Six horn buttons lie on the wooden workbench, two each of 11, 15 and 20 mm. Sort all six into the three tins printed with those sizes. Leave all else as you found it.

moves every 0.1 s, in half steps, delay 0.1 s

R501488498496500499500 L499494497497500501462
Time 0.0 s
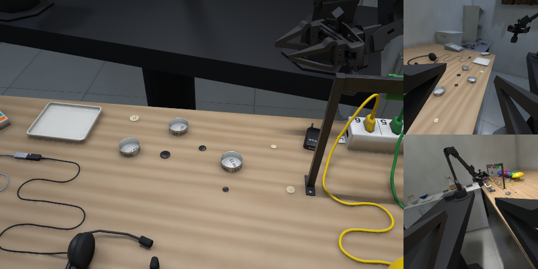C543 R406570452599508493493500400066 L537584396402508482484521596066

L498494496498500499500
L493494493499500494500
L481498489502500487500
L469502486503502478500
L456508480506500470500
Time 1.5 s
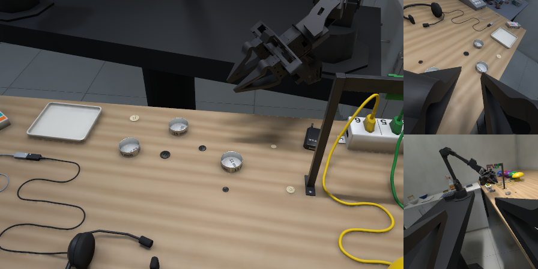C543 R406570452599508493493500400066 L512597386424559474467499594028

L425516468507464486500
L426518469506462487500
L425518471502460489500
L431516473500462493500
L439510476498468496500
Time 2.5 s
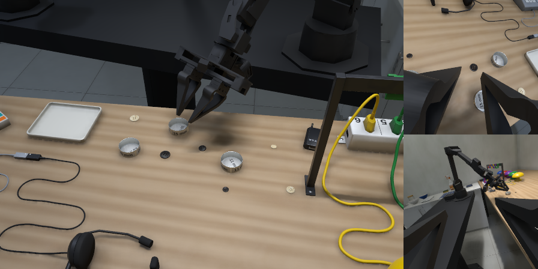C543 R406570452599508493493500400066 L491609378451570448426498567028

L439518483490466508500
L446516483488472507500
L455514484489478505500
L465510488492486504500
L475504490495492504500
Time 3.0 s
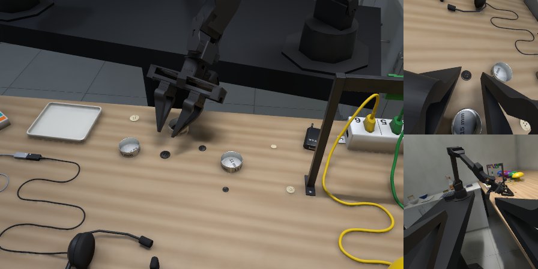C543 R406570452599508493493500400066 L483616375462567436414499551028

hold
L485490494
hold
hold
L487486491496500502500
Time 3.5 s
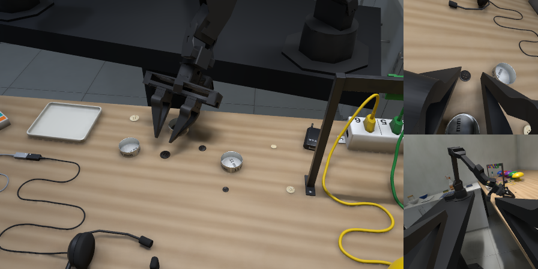C543 R406570452599508493493500400066 L483618375463567436413499549028

L488492485499500502500
L489502480500500500500
L490510476501500498500
L492514473502500497500
L492512473502500497500
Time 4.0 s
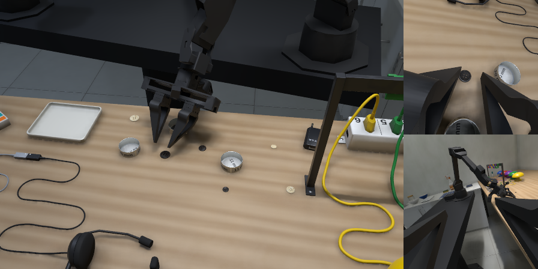C543 R406570452599508493493500400066 L482622374465569437413501550028

L491506477
L492500483500498500500
L495498487500498500500
L495498489
L496496492499500502500
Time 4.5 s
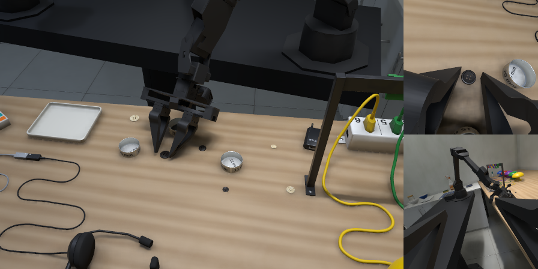C543 R406570452599508493493500400066 L482625372467572439413502550028

L496498495
L498498496
L498498496500500500500
hold
hold
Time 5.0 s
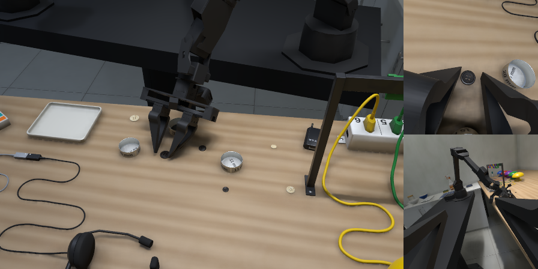C543 R406570452599508493493500400066 L482625372467572439413503550028

L496480499498500503500
L495464504497500505500
L499460502
L503458499496500507500
L501460496
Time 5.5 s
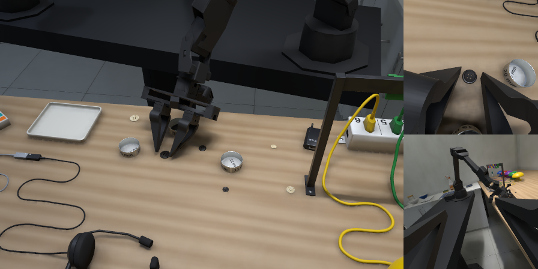C543 R406570452599508493493500400066 L482624373467572439413503550028

L497468493
L493480488497500505500
L490492483
L491500482498498503500
L494506484499498502500
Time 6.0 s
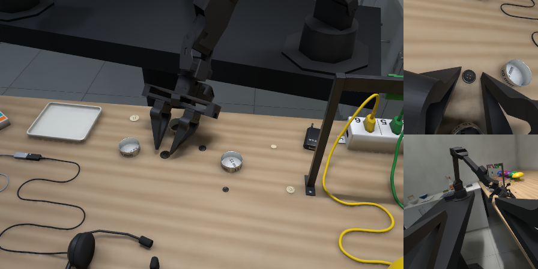C543 R406570452599508493493500400066 L482625373466571439414502550028

L495502489500498500500
L497498493
hold
hold
L496494492497500501497
L496492492
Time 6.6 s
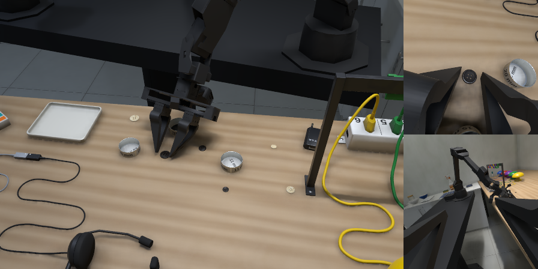C543 R406570452599508493493500400066 L482625372467572439413502550028

L496490492
L497490491499500502497
hold
L497490491498498503497
hold
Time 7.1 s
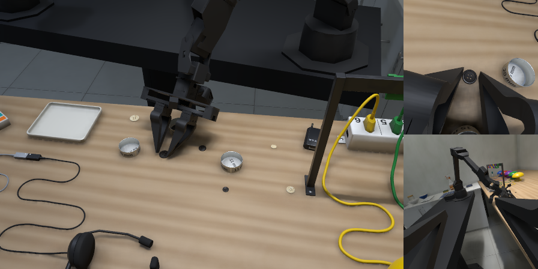C543 R406570452599508493493500400066 L482625373466572439414502551020

L500490490499498502497
hold
hold
L495470494495500504496
L486448495491502506509
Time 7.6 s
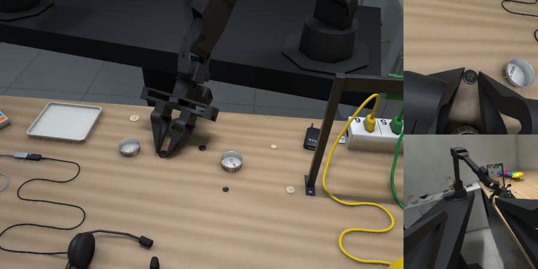C543 R406570452599508493493500400066 L482625372467572439414503550019

L463422497488502511500
L434406501485504514500
L406420506489504512500
L393448512497504508500
L404482512506504502500
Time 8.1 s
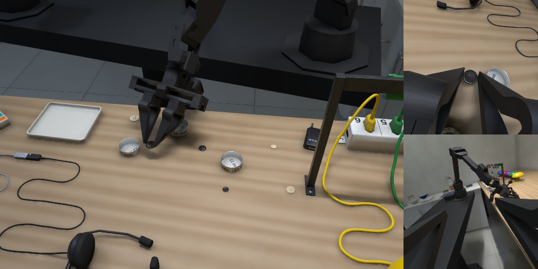C543 R406570452599508493493500400066 L472616373464568436415504552019

L427510508513502499500
L455512499512498501500
L475506490508496503500
L486498488505496503500
hold
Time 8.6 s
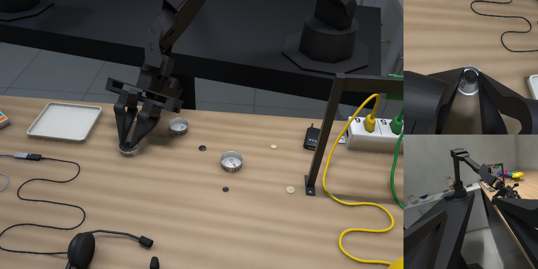C543 R406570452599508493493500400066 L464622374466574442415502553019

hold
hold
L492478487497500505510
L492478487497500505503
L491476489
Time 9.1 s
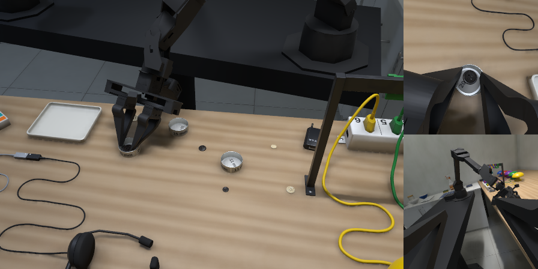C543 R406570452599508493493500400066 L464622374466574442415502552022

L492462494493500507500
L491444503489500509500
L490432525484500513500
L490426554480502515500
L488434586478506514500
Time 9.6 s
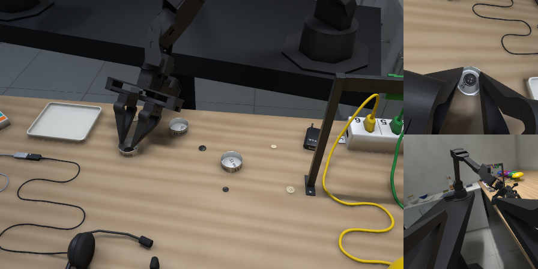C543 R406570452599508493493500400066 L465619376465570438413501550022

L487450608479508513500
L485462611
L484472602490508508500
L489496580499506502500
L497516554507504497500
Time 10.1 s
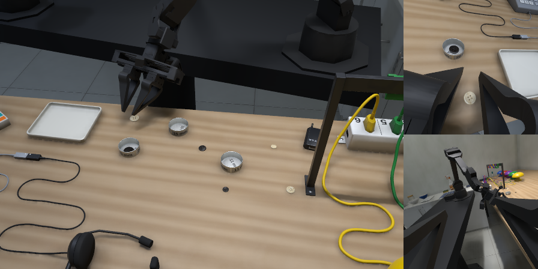C543 R406570452599508493493500400066 L463618397460565435416502553022

L504522527511502495500
L509524508509500494500
L507516500
hold
hold
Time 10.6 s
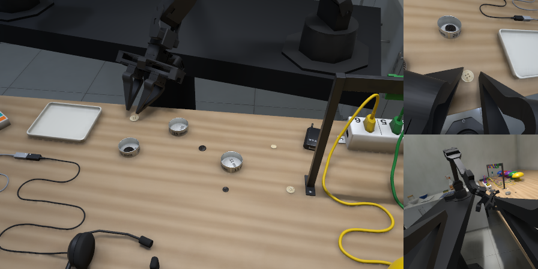C543 R406570452599508493493500400066 L464622400462570439416502554022

hold
L495496489501498503506
L490498486
L487500484503498502500
L485498483
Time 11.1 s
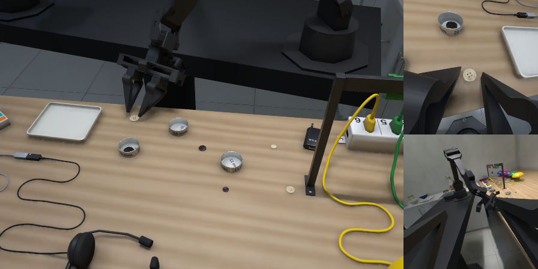C543 R406570452599508493493500400066 L465624400463571439416502554028

L488498485501498503500
L492498487499498502500
L494496491499500502500
L496498495500500500500
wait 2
L496496495499500502497
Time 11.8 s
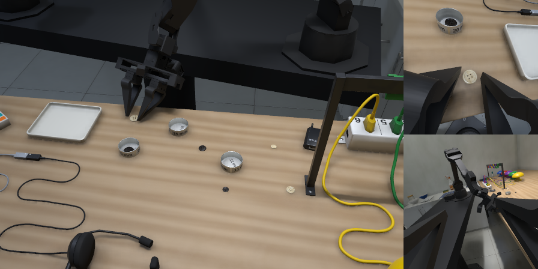C543 R406570452599508493493500400066 L464625399464571440416502554028

L496492495
L496492495
L496492495501498503497
hold
L497492493499498502497
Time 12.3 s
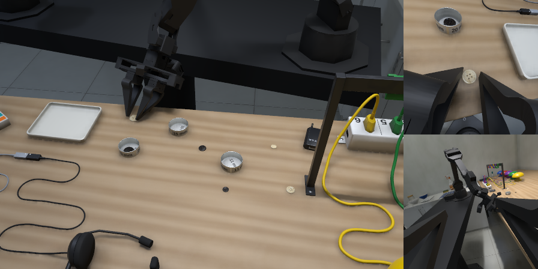C543 R406570452599508493493500400066 L464625399463571440416502554022

hold
L497492493499498502497
L497492493
hold
L496488495498500503496
L495472497497500505509
L492450494493500507500
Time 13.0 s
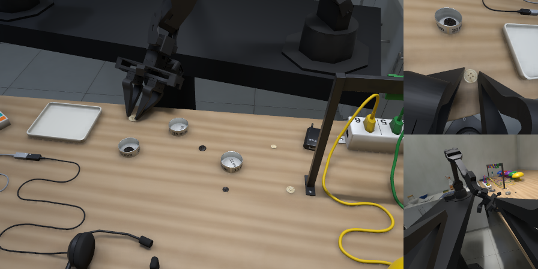C543 R406570452599508493493500400066 L464625399463571440416502554019

L490426476488500511500
L488406451484498516500
L490420418
L495446386494496508500
L497464372499496504500
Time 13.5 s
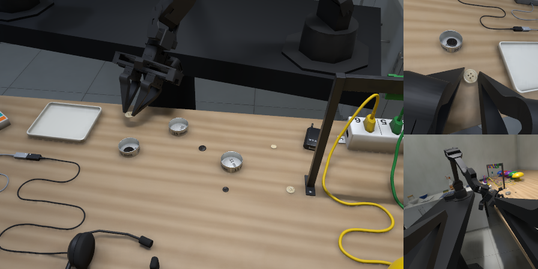C543 R406570452599508493493500400066 L464618391461567436416503554019

L495478378506496502500
L495498407510496500500
L492506437512498501500
L490508464511498502500
L489504480508498503500
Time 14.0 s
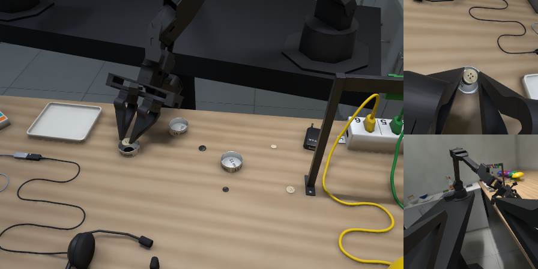C543 R406570452599508493493500400066 L465620374465572440415502553019

L489496488
hold
hold
hold
L491478489498500503510
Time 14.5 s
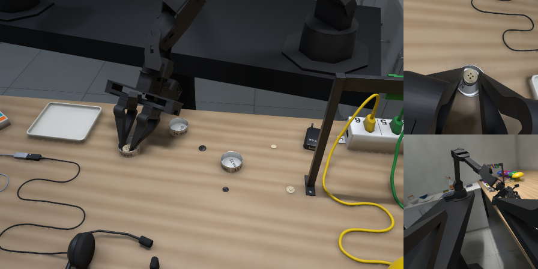C543 R406570452599508493493500400066 L464622374466574442415501552019

L491478489498500503503
L492476490497500505500
L493464496493500507493
L497446498489500509500
L523434499482498512503
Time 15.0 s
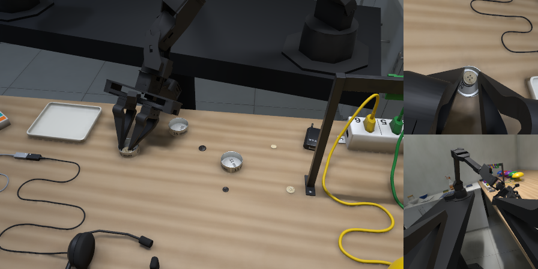C543 R406570452599508493493500400066 L465622374465573441415502552019

L549422499477496516500
L578428502475496515500
L601444504479496510500
L618460500482494505500
L624472495488492504500
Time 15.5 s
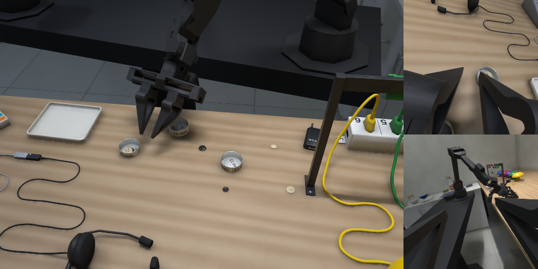C543 R406570452599508493493500400066 L480615375464564432412501548022

L616484499494492501500
L601494504500492500500
L577510504505494496500
L551524503511496495500
L530524501511496495500
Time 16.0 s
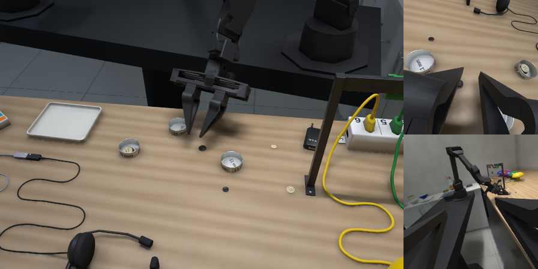C543 R406570452599508493493500400066 L499619377470567432410503543022

L517520500
L510516500504498498500
hold
hold
hold
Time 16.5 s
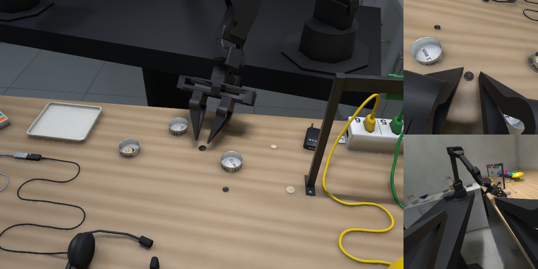C543 R406570452599508493493500400066 L501622377471570435410503543022

L500498490
L496500485502500501500
L494504481
L490504479502498501500
L492504483502498501500
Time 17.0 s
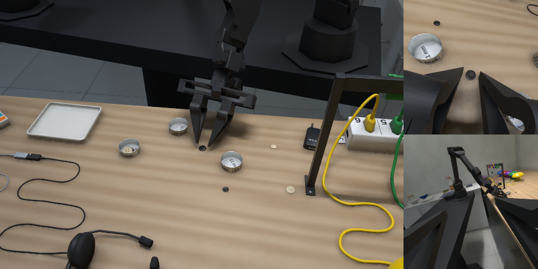C543 R406570452599508493493500400066 L501625377472572436410503543022

L495504487
L496502492500500500500
hold
L496502495
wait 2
L495498494499500502497
L495494494
hold
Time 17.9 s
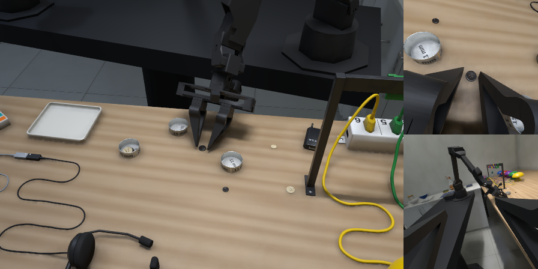C543 R406570452599508493493500400066 L500625376472572437410503543019

L496494492499500502497
hold
L497494491499500502497
hold
L498494492
